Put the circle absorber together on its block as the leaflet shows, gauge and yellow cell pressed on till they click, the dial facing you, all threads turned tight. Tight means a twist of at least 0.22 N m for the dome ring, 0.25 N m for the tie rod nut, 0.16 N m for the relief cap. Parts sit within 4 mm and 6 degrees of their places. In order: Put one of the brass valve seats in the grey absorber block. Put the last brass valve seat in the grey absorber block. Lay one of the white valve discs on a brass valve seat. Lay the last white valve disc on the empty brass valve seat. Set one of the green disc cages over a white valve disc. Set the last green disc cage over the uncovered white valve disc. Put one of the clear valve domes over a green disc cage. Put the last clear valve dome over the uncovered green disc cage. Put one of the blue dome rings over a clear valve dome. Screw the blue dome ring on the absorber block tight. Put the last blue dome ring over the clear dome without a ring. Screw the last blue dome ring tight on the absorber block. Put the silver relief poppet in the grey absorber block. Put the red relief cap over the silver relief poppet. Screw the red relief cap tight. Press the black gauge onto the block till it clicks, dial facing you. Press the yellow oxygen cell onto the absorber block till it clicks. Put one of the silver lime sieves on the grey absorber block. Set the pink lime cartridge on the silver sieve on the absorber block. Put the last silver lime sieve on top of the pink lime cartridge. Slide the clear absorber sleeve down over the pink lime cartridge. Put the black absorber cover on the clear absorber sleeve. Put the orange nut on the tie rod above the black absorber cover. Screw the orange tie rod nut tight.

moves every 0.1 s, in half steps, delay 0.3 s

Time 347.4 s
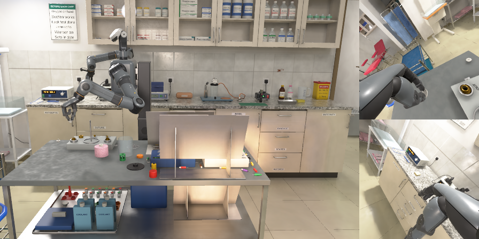C514 R290593941501600500458500591096t517487622i529606623m506607625r482607621e382520946 L334612687501600500599499517000t517464623i524445625m506456568r487459560e430598732

L484568563500552500500t501496499
L487568555501550501500t501495498i500505498
L490560541501546501500t501494498m500500499r500500499
L494550525501538501500t501493498i500506498m500500498r500499499
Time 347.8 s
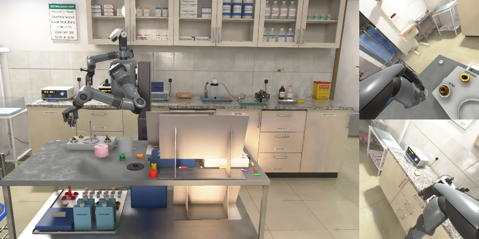C514 R290593941501600500458500591096t517487622i529606623m506607625r482607621e382520946 L330627703501600499597499476000t517464623i524445625m506456568r487459560e430599733

L497528511500522500500r500499498
L499508504m500500498
Lt501495499i499505499
Lt502497499i500503499m500500501r500500501
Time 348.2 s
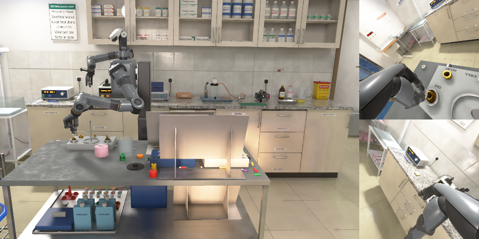C514 R290593941501600500458500591096t517487622i529606623m506607625r482607621e382520946 L328639711501600500585499447000t516464623i524445625m506456567r487458560e428599731

L500500500
L500508500m500500502r500501502
L501516501503500500500t501496499
L501516501
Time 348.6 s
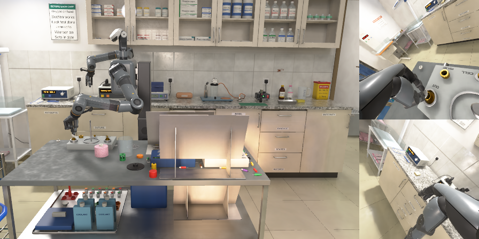C514 R290593941501600500458500591096t517487622i529606623m506607625r482607621e382520946 L328640711501600499584499446000t517464623i524445625m506456566r487458559e428599731

L500514500
L501514499
L503514500
hold
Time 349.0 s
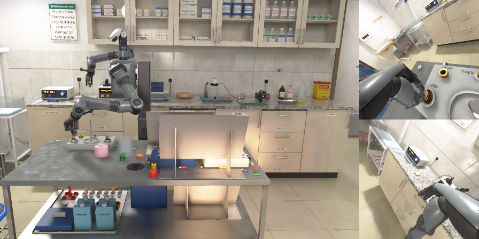C514 R290593941501600500458500591096t517487622i529606623m506607625r482607621e382520946 L328643711501600500584500446000t517464623i524445625m506456568r487459560e428599731

hold
L500504500t501497499m500500501
Lt500499500i500501500m500500501
Lt500501500i500499500m500500499
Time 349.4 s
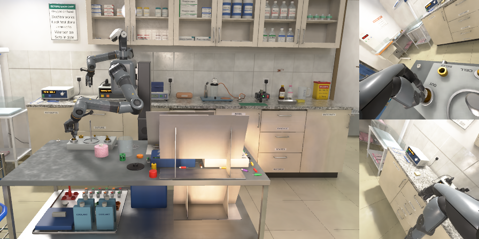C514 R290593941501600500458500591096t517487622i529606623m506607625r482607621e382520946 L328644711500600500584500446000t517464623i524445625m506456568r487459560e428600732

Lt500501500i500498500m500500499
Lt500502500i500497500
Lt500502500i500496500
Lt501505500i501492501m500500501r500500501
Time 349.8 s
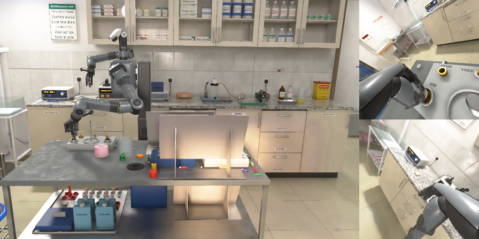C514 R290593941501600500458500591096t517487622i529606623m506607625r482607621e382520946 L328645711500600500584500446000t516466623i524445625m506456568r487459560e428600732

Li501491501m500500504r500501503
Li501492501m500500505r500501504
Lt500500501i500498500m500500505r500501504
L500496500t500499500i500501500r500500503
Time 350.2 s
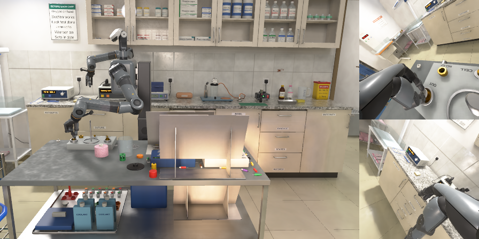C514 R290593941501600500458500591096t517487622i529606623m506607625r482607621e382520946 L328645711501600500584500446002t516468623i524443624m506456568r487459561e428600732

L500482500t500499500m500500502
L497466503500496500500r500500501
L486462517499480499500m500500501r500500501
L468466534499462499500
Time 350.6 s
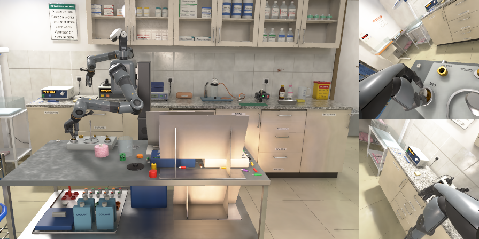C514 R290593941501600500458500591096t517487622i529606623m506607625r482607621e382520946 L328645711501600500584500446008t517470624i525436625m506456573r487460565e428600732

L454468550500452500500
L443466561500448500500e473538535
L438468566499448499500e457544536
L435470568499448499500
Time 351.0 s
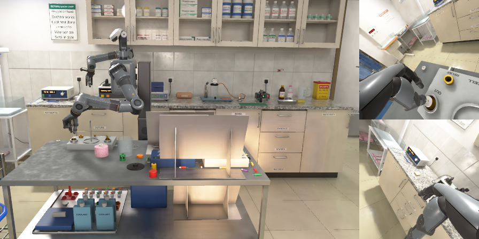C514 R290593941501600500458500591096t517487622i529606623m506607625r482607621e382520946 L323637716501600500593499464007t517470624i525437625m506456575r487460567e427602735

L437470570500448500500
L438470568499450501500
L437470567497450500500
L440472564499450499500
